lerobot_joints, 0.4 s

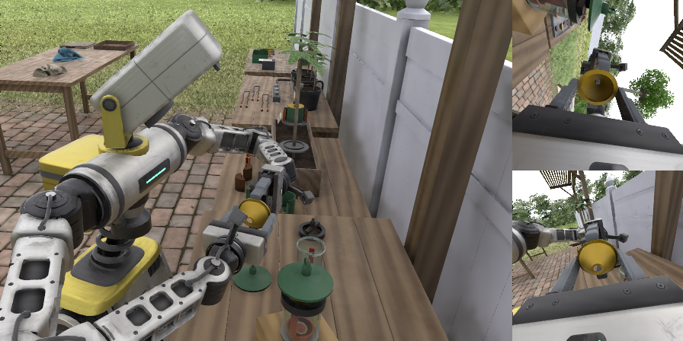R joints 83 58 -94 129 6 19 -107, 330 8 270, 0 100 0, 100 0 0, 70. L joints 50 62 -57 129 150 -30 -163, 330 28 271, 0 -100 0, 0 0 100, 70. Torso joints 432. Base. Camera 559 -666 726, -28 85 -44, 94 33 3
{"right_j1.pos": 82.8, "right_j2.pos": 58.4, "right_j3.pos": -94.2, "right_j4.pos": 129.4, "right_j5.pos": 6.3, "right_j6.pos": 19.2, "right_j7.pos": -106.9, "right_grip.pos": 63, "left_j1.pos": 49.6, "left_j2.pos": 61.8, "left_j3.pos": -56.8, "left_j4.pos": 129.4, "left_j5.pos": 149.5, "left_j6.pos": -30.2, "left_j7.pos": -163.3, "left_grip.pos": 63, "t1.pos": 432.0, "forward.pos": 0.0, "left.pos": 0.0, "turn_left.pos": 0.0}

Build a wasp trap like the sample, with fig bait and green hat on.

{"right_j1.pos": 81.9, "right_j2.pos": 58.4, "right_j3.pos": -93.6, "right_j4.pos": 129.3, "right_j5.pos": 6.6, "right_j6.pos": 19.3, "right_j7.pos": -107.3, "right_grip.pos": 85, "left_j1.pos": 49.7, "left_j2.pos": 61.8, "left_j3.pos": -56.8, "left_j4.pos": 129.4, "left_j5.pos": 149.6, "left_j6.pos": -30.2, "left_j7.pos": -163.3, "left_grip.pos": 58, "t1.pos": 432.0, "forward.pos": -0.1, "left.pos": 0.0, "turn_left.pos": 0.0}
